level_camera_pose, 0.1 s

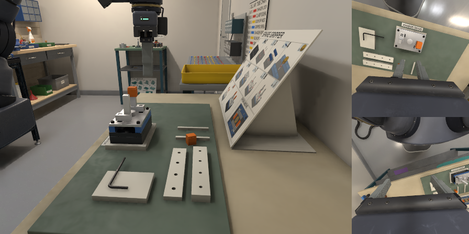R -372 -55 212, 0 100 0, 31 0 95, 110. L -66 83 535, -2 100 0, -5 0 100, 31. Base. Camera 266, 0 36 93, 100 1 0
R407486303500600500531500595110 L484521384498600500495500600031 B500500500

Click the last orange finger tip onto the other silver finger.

L496523378499600500480500598034
